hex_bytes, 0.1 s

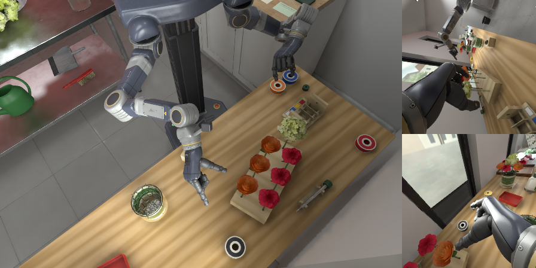R -4 787 243, 64 66 -38, -50 -2 -87, 72, tips 15 -12 123, 16 105 124, 6 44 75, -10 40 66, -21 39 60. L 285 829 703, 12 76 -64, 85 25 46, 48, tips 15 -4 125, 15 -90 126, 6 -44 74, -10 -41 66, -21 -39 60. Base. Camera 1938, -5 88 47, 100 6 0

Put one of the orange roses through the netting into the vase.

7CA7D683D80080080043280181E8068007DF80580080080080080080080080080080080080080080080080B800800800800800800800800800800800800800800800800800800
